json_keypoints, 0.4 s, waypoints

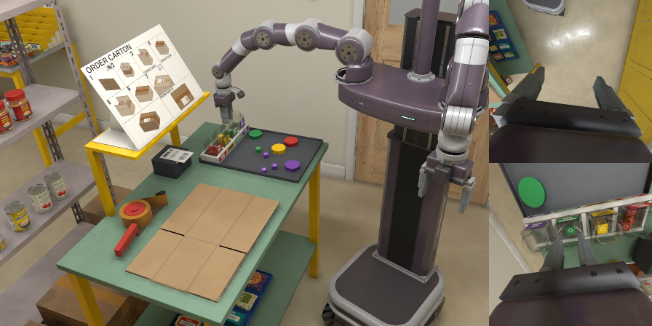R 200 -708 118, -1 0 -100, 95 32 -1, 29. L 399 302 304, 0 0 -100, 0 100 0, 94. Base. Camera 1380 639 1080, -57 -61 -56, -69 72 -8
{"right": {"points": [201.1, -708.1, 237.9, 177.2, -715.5, 118.0, 223.4, -699.8, 117.8]}, "left": {"points": [399.4, 302.3, 423.6, 399.1, 359.3, 303.6, 399.1, 245.3, 303.6]}, "base": [0.0, 0.0, 0.000]}

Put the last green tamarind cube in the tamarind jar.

{"right": {"points": [199.1, -692.8, 249.4, 174.7, -701.1, 129.4, 222.9, -682.4, 129.5]}, "left": {"points": [399.4, 302.4, 423.6, 399.3, 359.4, 303.5, 399.3, 245.4, 303.6]}}
